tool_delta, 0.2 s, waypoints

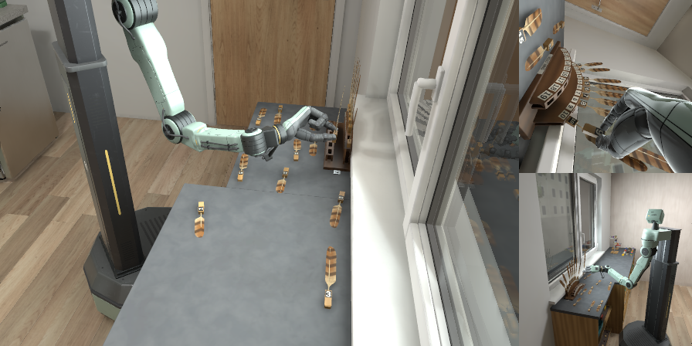R 236 724 1274, 96 22 -15, 24 -49 84, 2, tips 20 40 149, 22 69 151, 8 54 75, -13 51 67. Base. Camera 1643, 0 57 82, 100 -1 0

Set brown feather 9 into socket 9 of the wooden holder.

R519536530492498499498t503519494i503481493m500500500r500500500 B500500500
